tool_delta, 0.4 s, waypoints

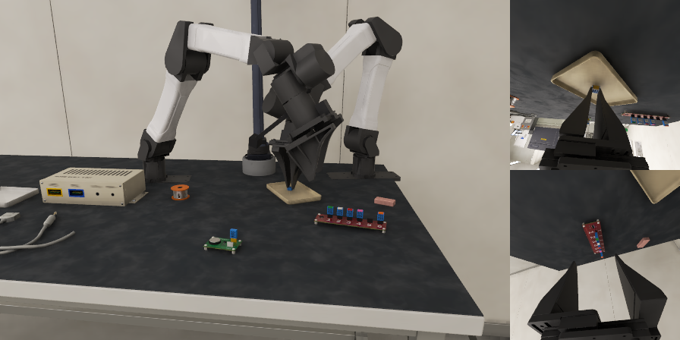R 116 217 763, 50 84 -20, 37 0 93, 66. L 89 303 946, -22 87 -43, 88 -1 -47, 11. Camera 325, 0 27 96, 100 1 0

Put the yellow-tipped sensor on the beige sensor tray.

R500500500500500500499 L499498502501499500497
